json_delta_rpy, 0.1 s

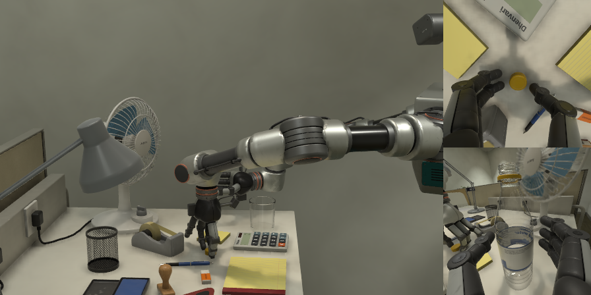R 727 217 112, 60 80 0, 80 -60 1, 78, tips 0 -49 145, 23 47 147, 0 47 147, -23 46 147. L 615 448 18, 0 0 -100, -75 66 0, 43, tips 0 31 145, 23 -34 146, 0 -30 147, -23 -99 132. Base. Camera -126 1886 670, 42 -88 -22, -90 -43 -1

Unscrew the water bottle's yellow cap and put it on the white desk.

{"right": {"position": {"x": -3.9, "y": -5.2, "z": 1.2}, "grip": 0.68, "thumb": {"thumb_x": 0.0, "thumb_y": -5.6, "thumb_z": 0.0}, "index": {"index_x": 0.0, "index_y": 6.3, "index_z": 0.0}, "middle": {"middle_x": 0.0, "middle_y": 5.6, "middle_z": 0.0}, "ring": {"ring_x": 0.0, "ring_y": 5.6, "ring_z": 0.0}}, "left": {"position": {"x": 0.1, "y": -0.2, "z": 3.0}, "grip": 0.33, "ring": {"ring_x": 0.0, "ring_y": -1.0, "ring_z": -0.7}}}
